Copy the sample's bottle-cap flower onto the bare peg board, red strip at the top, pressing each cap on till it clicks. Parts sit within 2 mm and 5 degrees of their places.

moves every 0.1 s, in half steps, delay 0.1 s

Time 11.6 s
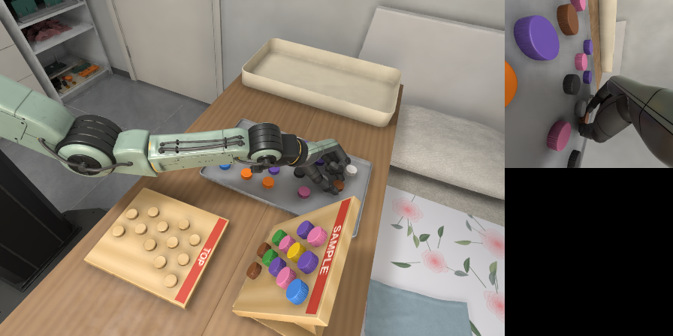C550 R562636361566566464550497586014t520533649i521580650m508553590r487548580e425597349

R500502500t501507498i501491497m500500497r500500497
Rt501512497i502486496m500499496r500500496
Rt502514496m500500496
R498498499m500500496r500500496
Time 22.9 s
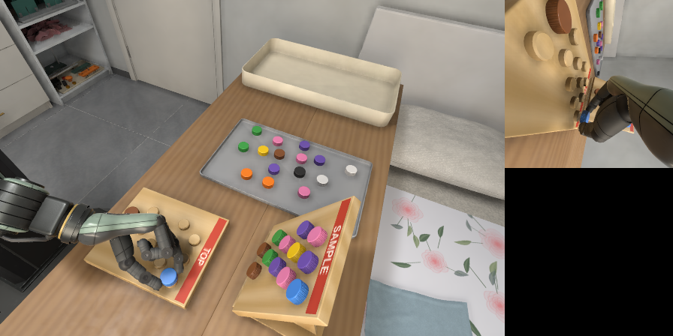C550 R465629298553561440577497564013t520534648i521579650m508554576r487552567e346629347

Rt500504499i500495499m500500501r500500501
R500508500t500502500i500498500m500499500r500500499
R500516500t501500500i500501500m500500499
R500518500t500499500m500500499
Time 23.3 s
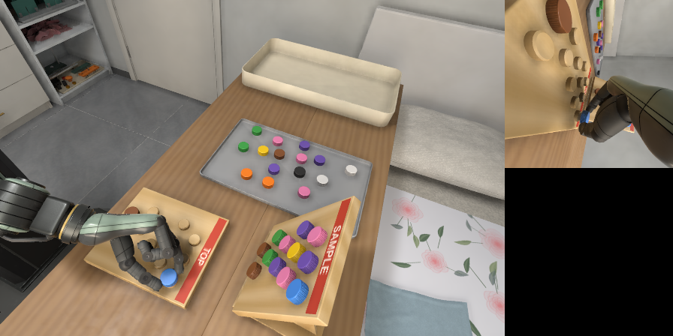C550 R465629298552561440577497564014t520534649i520580650m508553577r487551568e346629347

R500516500i500501500
R500510500t500499500i500501500
Rt500497500i500503500
hold
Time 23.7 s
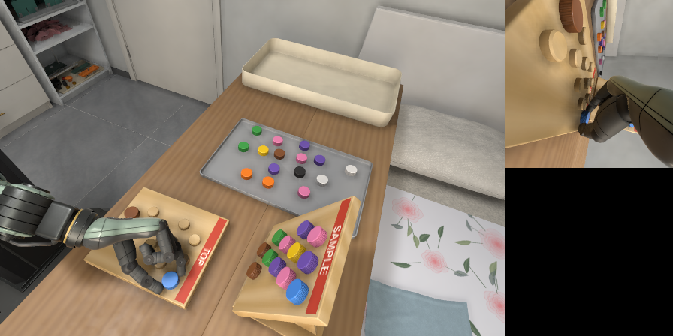C550 R465633298552561440577497564016t520532649i520581650m508554576r487551567e345629348

R502496501499500502500t500497500m500499505r500499504
R502484501494500506500m500500507r500498507
R498474499491500511500m500500507r500497508
R484474491489500515500m500500507r500499507
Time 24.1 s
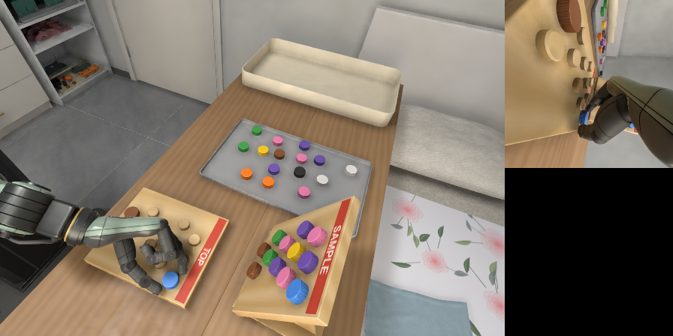C550 R466632298552561440577498564020t520529649i520584650m508553579r487550570e346629347

R472482484487500515500m500499506r500500505
R472492484491500511500
R482504487m500500502
R492518493r500500501
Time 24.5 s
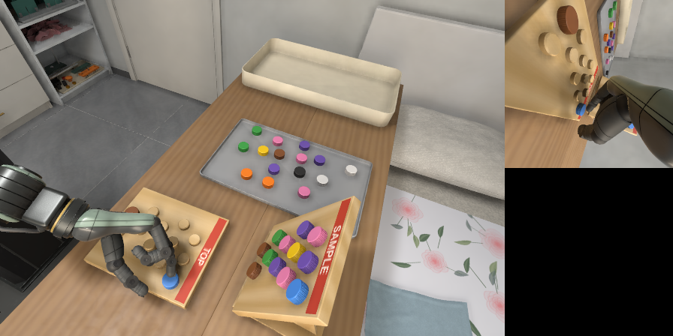C550 R461627295546560434576512564020t520529649i520584650m508552588r487549579e349629346

R500526500
R500522500m500500501
R500520500i500501500
hold
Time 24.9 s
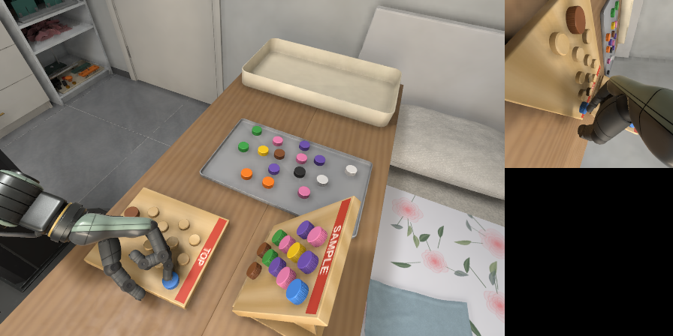C550 R460629295546559434576511564020t520529649i520583650m508552589r487549580e347629347

hold
R498500499t500498500i500504500
R503482502
R530472524501498503500i500503500
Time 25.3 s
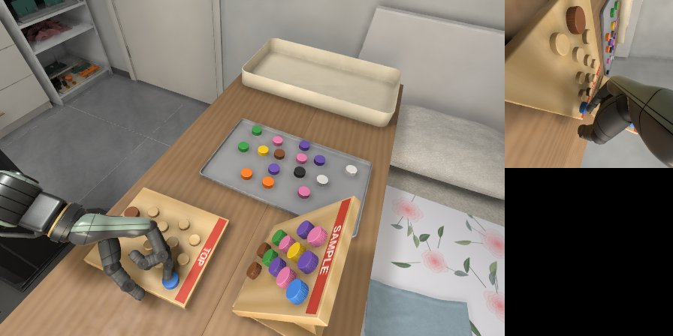C550 R460629295546560434576511564020t520528649i520584650m508552589r487549580e347629347

R554470551503496499500i499500500
R567478565501496498500
R573488571501494498500i500499500
R576492573504494497500
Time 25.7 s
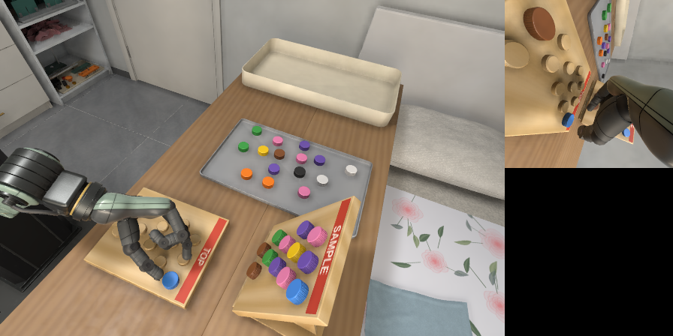C550 R470623304547561436575511565023t520527649i519586650m508552590r487549580e356629343

R576494573505494496500
R576496573505494496500
R574498572504494497500
R574500572502494497500
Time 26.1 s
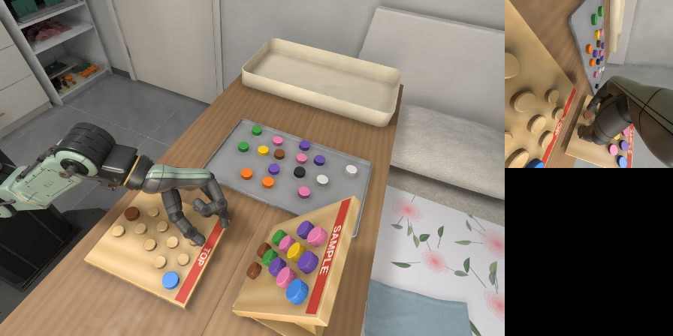C550 R487622320550561439573508568023t520527649i520586650m508552590r487549580e368628342

R576500573503492495500
R576500573505492496500
R574502572505494496500
R576504573505494496500
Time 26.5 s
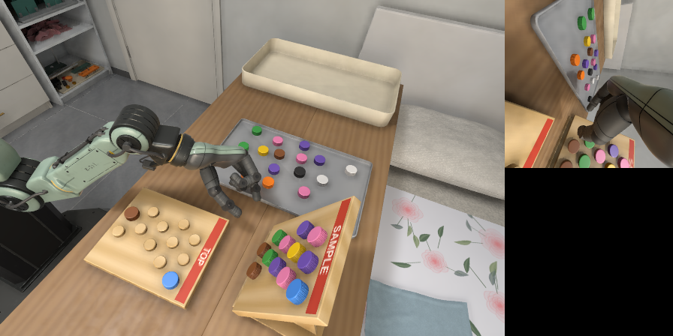C550 R502622335553561442570506571023t520527649i520586650m508552590r487549580e380625345

R576504573504492497500
R574506572502492497500
R574508572503494495500
R575508570505494496500
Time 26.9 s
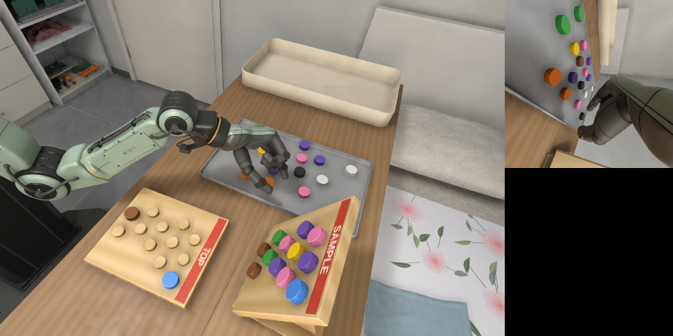C550 R519623351557561445568503573023t520527649i520586650m508552590r487549580e393620350

R575510570505494496500
R575514570505494496500
R573518571505492496500
R570522567
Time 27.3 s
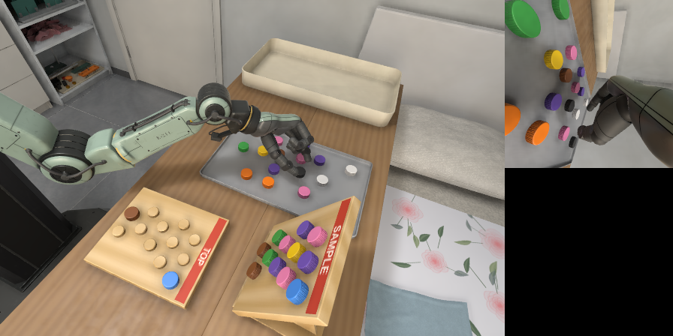C550 R538625369560561449565500576023t520527649i520586650m508552590r487549580e406612357

R563526559502494497500
R544524541
R524522523504496497500
R511518509
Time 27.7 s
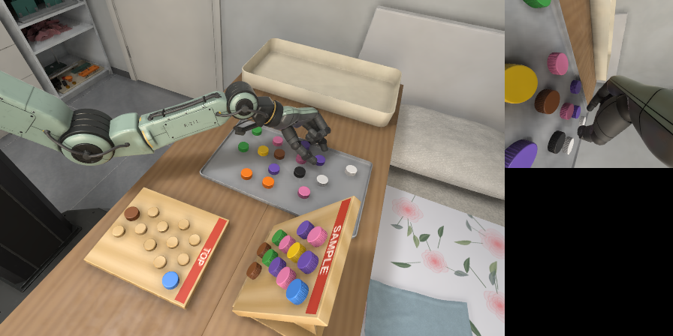C550 R552631382562561451563498578023t520527649i520586650m508552590r487549580e417603363

R504512500
hold
R501504498
hold
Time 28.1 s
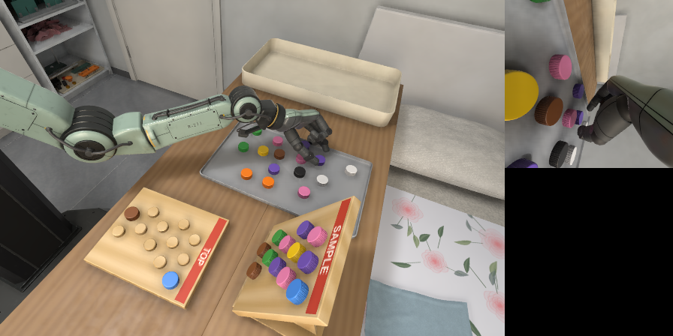C550 R553633384563561453562497579023t520527649i520586650m508552590r487549580e418603363

hold
R499512497t500502500
R499524497t500505500i500496500
R498518499i501492500
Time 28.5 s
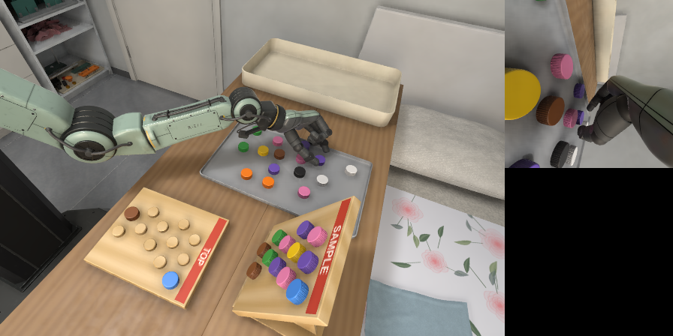C550 R553634384564561453562496579023t520527649i520586650m508552590r487549580e418603363

R500504500t500505500i501491500
Rt500504500i501496500
R500500500t500500499i499500500
Rt500505499i500495499m500500499r500500499
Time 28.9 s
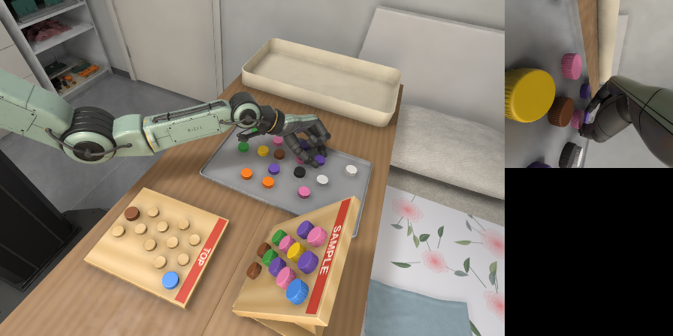C550 R553637383564561453562497579014t520532649i521579650m508552590r487549580e417603363

Rt500510497i501489497m500500496r500500496
R498498499t501513497i502487496
R494486494t501513497m500500496r500500496
R486472488t502514497i502488497m500500496r500500497
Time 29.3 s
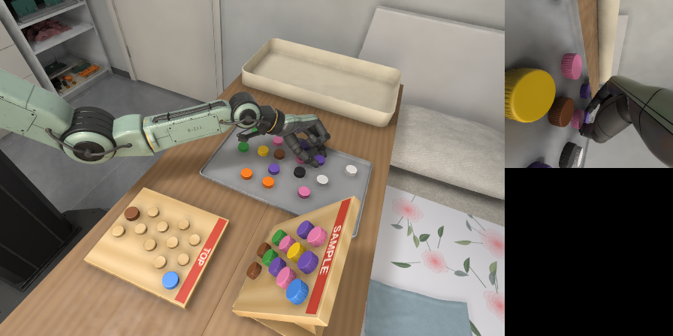C550 R553637383564561453562497579013t519533648i521577650m508552586r487549576e417603362

R467464470500502500500m500500496r500500497
R447464452500504500500m500500496r500500497
R434466438500506500500t501513497i502487497m500500496r500501497
R426474428499508502500
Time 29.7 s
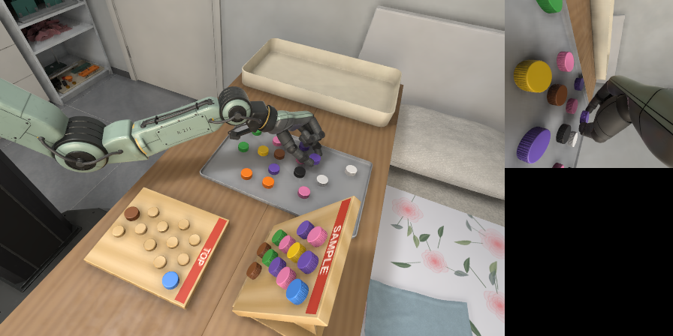C550 R546630377563561452562496578012t520534648i521578650m509552581r487549572e411609359

R421482428499508502500m500500497r500501497
R420484425498508499500
R420488425497508501500m500501498r500501498
R420492425499508502500
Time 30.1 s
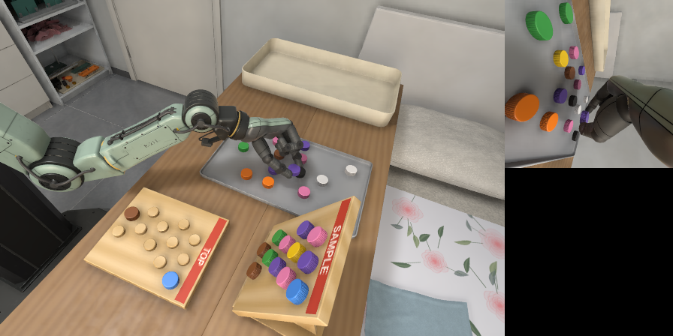C550 R529624361561561450566496575012t519534648i521578650m509552577r487550569e397618352

R419494424499508502500m500501499r499502499
R419496427499508502500
R420498425499508502500
R420500425499508502500
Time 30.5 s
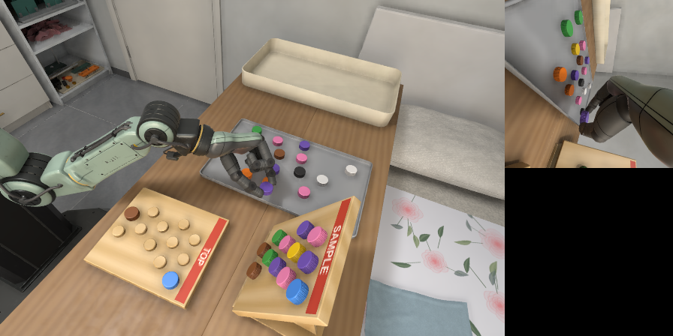C550 R510623345559561447569496572013t519534648i521578650m509554576r486552567e382625347

R419502424499508502500
R419504424500508500500
R419506427500508500500
R419508427497508501500
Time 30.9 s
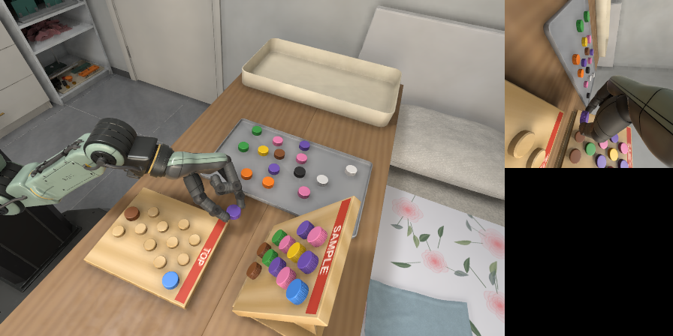C550 R492623329556561444572496569013t519534648i521578650m509554576r486552567e366628344

R421514428497508501500
R428518432499506502500
R446518449499506502500
R468518468
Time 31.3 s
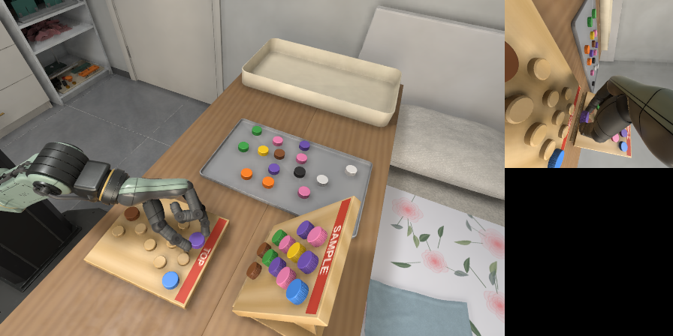C550 R475625314554561442575496566013t519534648i521578650m509554576r486552567e351629345

R484514484
R493512492
R497506496
Rt502512497
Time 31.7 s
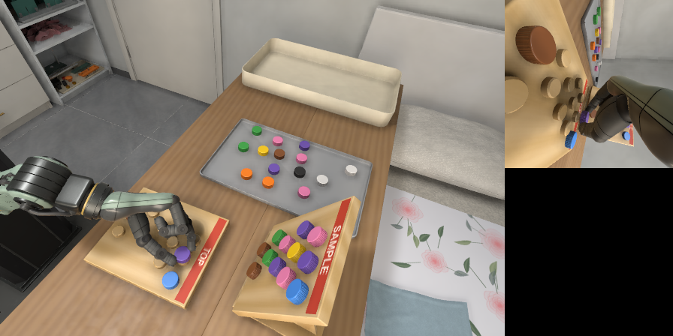C550 R470628309553561441576496565013t519534648i521578650m509554576r486552567e346629346

hold
hold
R500508500t501507498i501493498
R498516499t500501500i500499500
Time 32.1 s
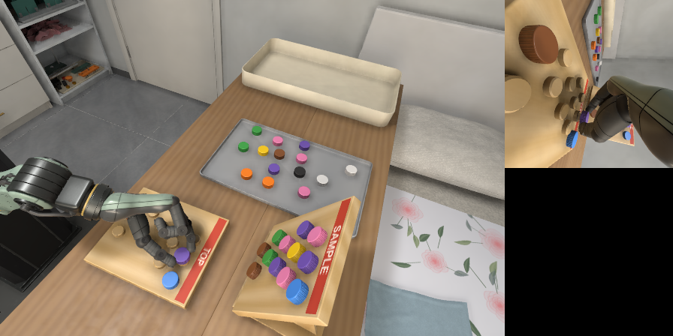C550 R470629309553561441576497564013t520534648i521578650m509554576r486552567e346629346

R498518499t499500500i500501500
R500516500t500499500
R500510500i500501500
Rt500499500
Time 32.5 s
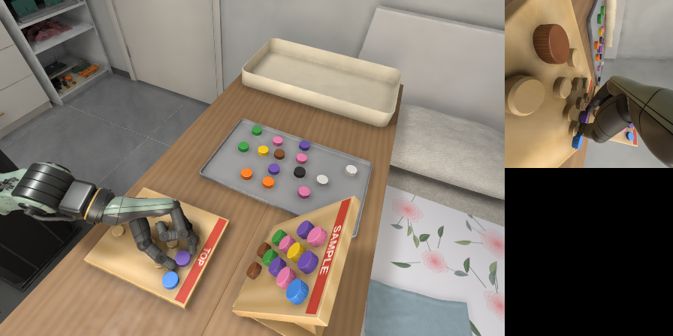C550 R470632309553561440576497564015t519532649i521580650m509554576r486552567e344629347

Rt500496500i500504500
R500496500
R502484501494500506500t500498500i499503500m500499502r500499502
R498474499490500513500t500498500
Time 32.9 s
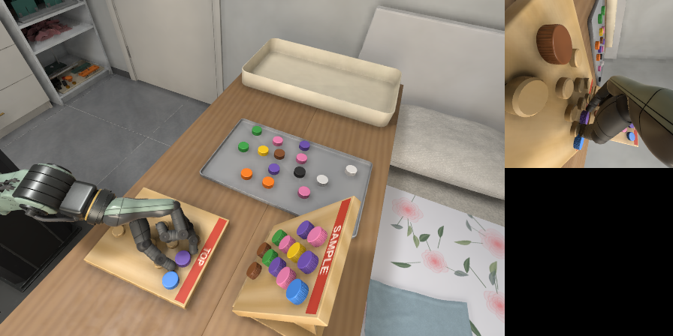C550 R470632309553561441576497564019t520530648i521583650m509554576r486552567e344629347

R484476491488502516500m500499504r500499503
R471484482487502515500m500500507r501498506
R472494484492500509500m499500507r501499506
R482504487498500503500m500500504r500499506
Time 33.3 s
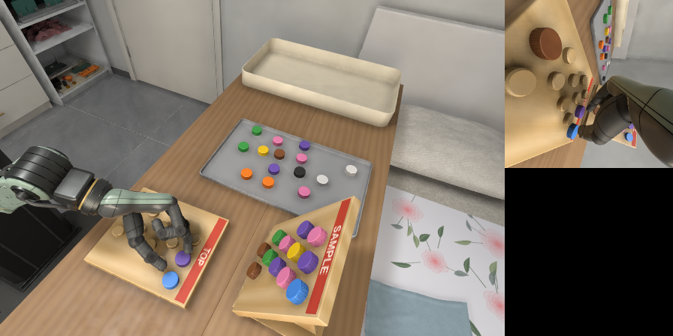C550 R467628307547561436576509564021t520529648i520584650m509552580r486551570e349629345

R492518493m500500503r500499505
R500528500m500500503
R501522503
Rm500500503
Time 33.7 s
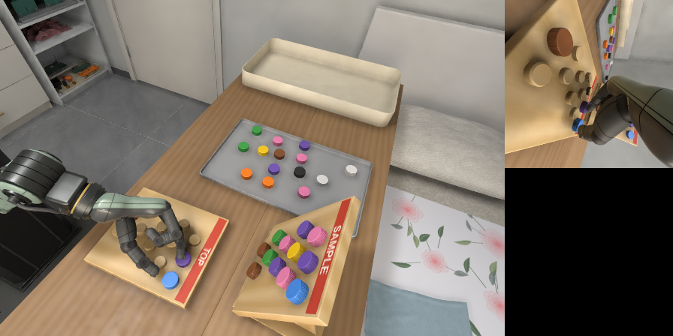C550 R464629305546560434576511564020t520528648i520583650m508552586r487549579e346629346

R500520500
hold
R500516500t500498500i500503500
R500500500
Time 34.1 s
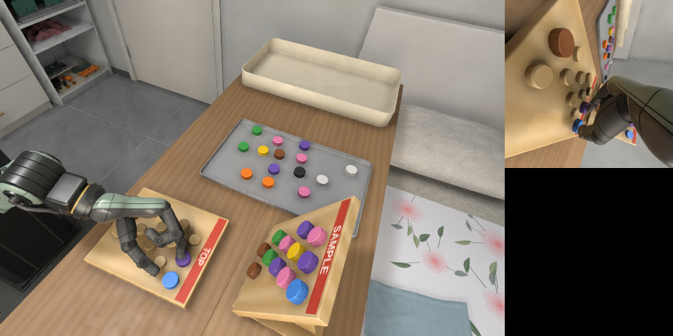C550 R464629305547559434577510564020t520528648i520583650m508552589r487549579e345629347

R504484505i500503500r500500501
R523470529501500503500i500503500
R541466558503498499500i500501500
R555476574i500499500
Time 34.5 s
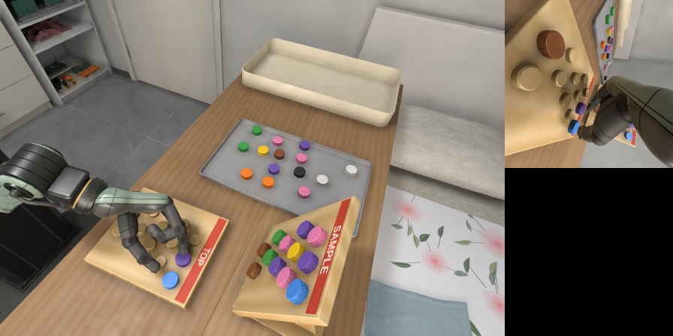C550 R466626308545560435576512564024t520527648i520586650m508552589r487549580e350630345

R561488580503500499500
R561494583505498498500
R560494584506498497500
R560496584506498497500
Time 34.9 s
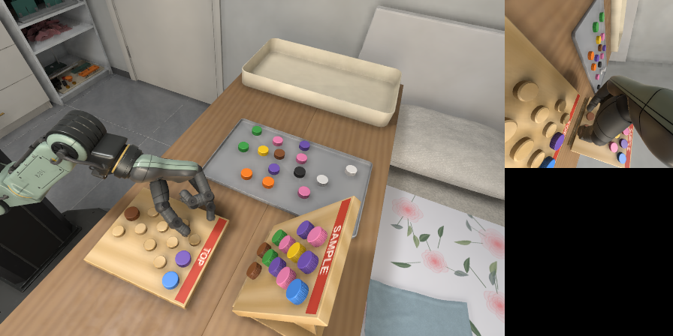C550 R479622325546562436576510564023t520527648i520586650m508552589r487549580e361629344

R560498584506498497500
R563500584505498496500
R563502584505496496500
R560504584506496497500
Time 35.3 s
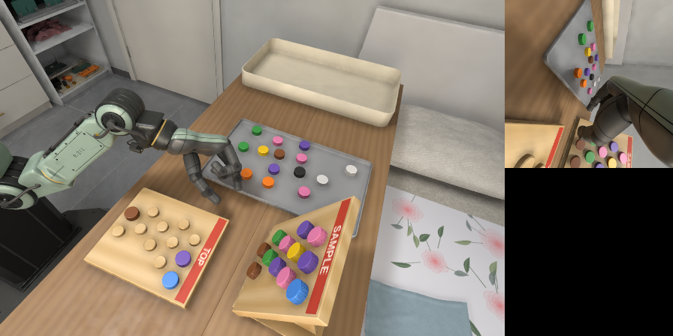C550 R493622344548563438576506565023t520527648i520586650m508552589r487549580e373627348

R560506584
R561508583505498496500
R560510582506498497500
R560514582506496497500
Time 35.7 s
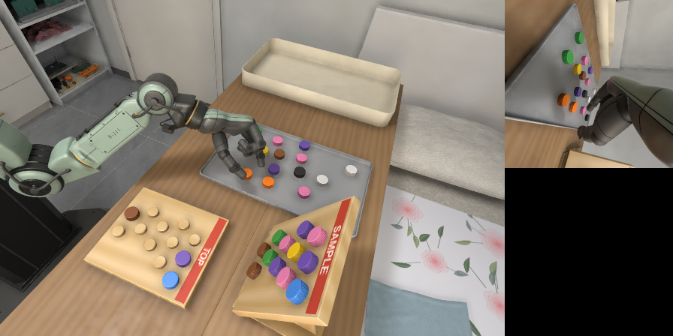C550 R505623361549564440576503565023t520527648i520586650m508552589r487549580e385623354

R561518580
R556524575504498497500
R550528567506498497500
R534528546
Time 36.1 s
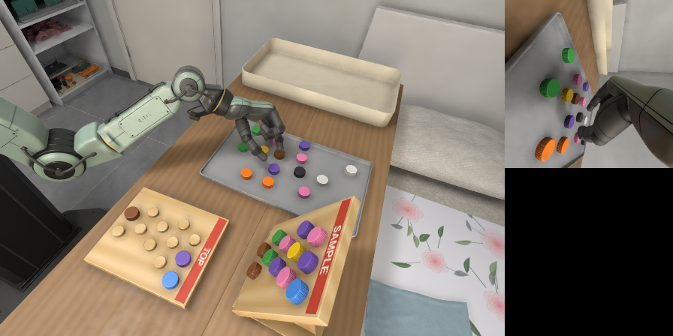C550 R518626379550565443575500566023t520527648i520586650m508552589r487549580e396618362

R519524524
R509518508
R503512502
R500508500
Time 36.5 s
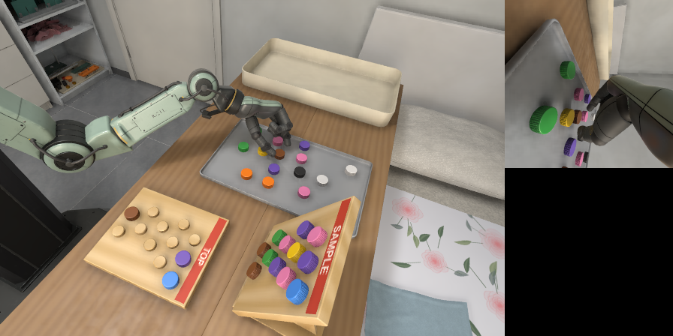C550 R525632388551565445575497566023t520527648i520586650m508552589r487549580e399615365

hold
R499500497
hold
hold
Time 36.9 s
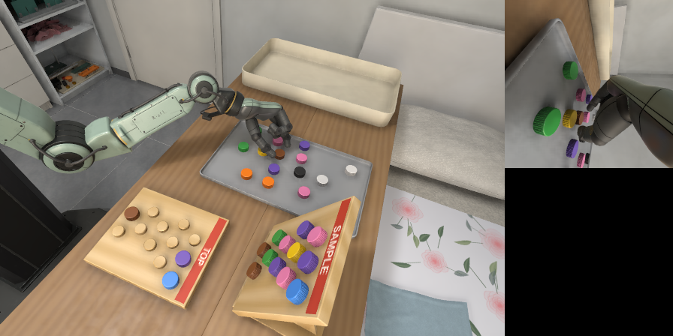C550 R525633389552565445574497567023t520527648i520586650m508552589r487549580e399615365

hold
R500514500t500503500i500497500
R498524499t500506500i501494500
R498518499t500509500i500495500
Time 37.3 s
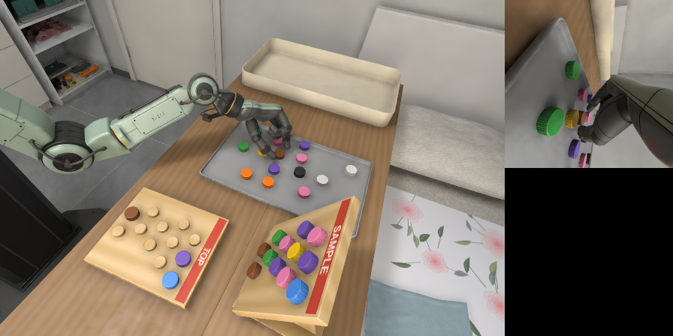C550 R525635388552566445575497567021t520528648i520584650m508552589r487549580e398616365

R500506500t499503500i500496500
Rt500503500i500496500
Rt500501499i500496499r500500499
Rt501507498i501492498m500500497r500500497
Rt502513497i502488497m500499496r500500496
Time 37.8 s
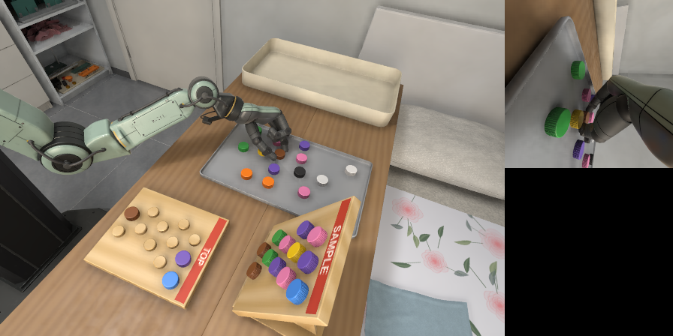C550 R525637388552565445574497567014t519533649i520579650m508552589r487549580e398616365

R498498499m500500496r500500496
R495486497t501513497i502488497m500500496r500500497
R487474490500504500500m500500496r500500497
R470466476500510500500m500500496r500500497
